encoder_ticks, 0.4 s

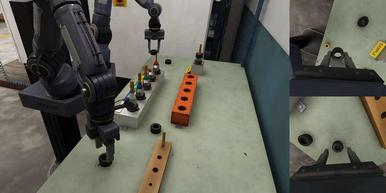R joints -9 31 -44 106 0 40 -86, 396 -401 901, -3 -6 -100, 84 -54 1, 61. L joints -19 7 -38 119 -19 51 100, 341 333 978, 0 0 -100, 95 30 0, 41. Torso joints 529. Base. Camera 648 -771 1369, -26 81 -53, 95 32 1
1950,2399,1545,3256,2047,2505,1067,61,1836,2132,1618,3397,1833,2624,3190,41,529,0,0,2048

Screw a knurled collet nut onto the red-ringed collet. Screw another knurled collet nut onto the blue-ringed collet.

1990,2378,1577,3259,2069,2500,1014,61,1835,2132,1618,3397,1833,2625,3191,31,529,0,0,2048
